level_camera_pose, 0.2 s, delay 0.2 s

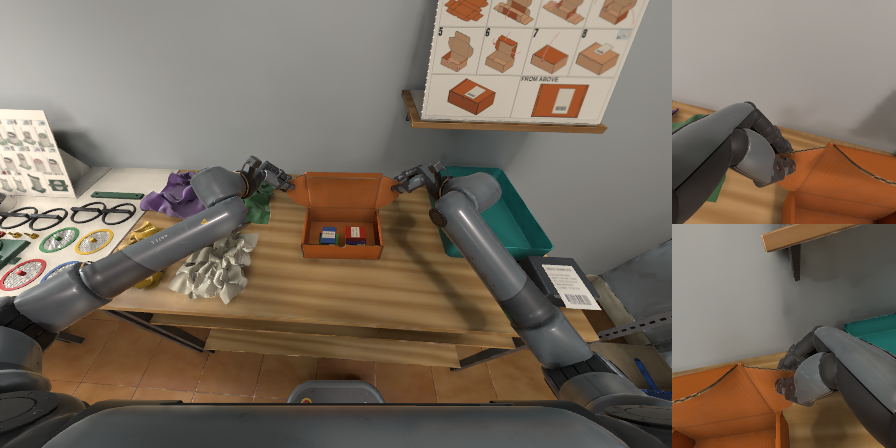R 169 421 490, -71 64 28, 37 1 93, 0, tips 16 44 122, 24 57 124, 6 61 124, -14 65 120. L -132 417 500, 71 65 25, 34 0 -94, 0, tips 17 -37 123, 24 -50 125, 6 -53 124, -13 -53 121. Base. Head 0 50. Camera 1398, 0 77 64, 100 0 0
R542605373429564528537501593000t500500500i500500500m500500500r500500500 L467604375571565525534500406000t500500500i500500500m500500500r500500500 B500500500 E500500

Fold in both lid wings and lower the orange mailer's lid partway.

R540605368446564554571501570000t503513495i499492497m500495498r500499500 L469606370553565554571500429000t503482494i499510496m500505498r500503499
